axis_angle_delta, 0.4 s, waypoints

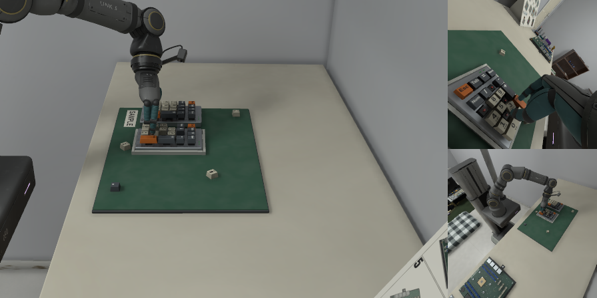R 435 194 55, 0 0 -100, 2 -100 0, 12, tips 12 22 105, 13 57 105, 5 36 60. Base. Camera 520 -911 607, 5 87 -48, 100 -4 3

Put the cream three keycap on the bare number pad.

position: 0.3 0.7 -0.2; rotation: -0.72 0.08 -0.69 21.0; gripper: 1.0; thumb: 0.0 0.1 0.0; index: 0.0 -0.1 0.0; middle: 0.0 0.0 0.2
base: 0.0 0.0 0.0
